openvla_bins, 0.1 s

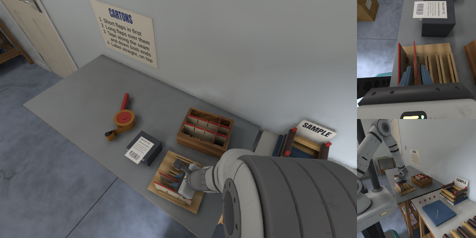R -10 246 690, -50 31 81, 42 -73 54, 24. Base. Head 111 53. Camera 786, 0 -60 -80

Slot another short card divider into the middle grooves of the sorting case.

128 128 128 128 128 128 0 128 128 128 128 128
